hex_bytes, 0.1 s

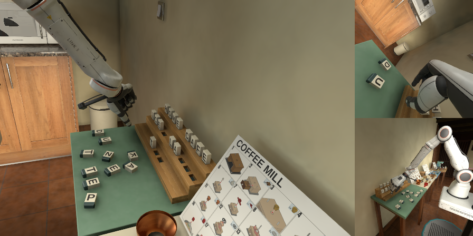R -172 519 977, 37 90 24, -34 -11 94, 21, tips 21 37 177, 22 96 179, 9 62 105, -14 57 94, -31 56 84. Base. Camera 620, 4 46 89, 100 -8 0

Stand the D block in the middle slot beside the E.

8AB87180680E92E811D95800800800800800800800800800800800800800800800800800800
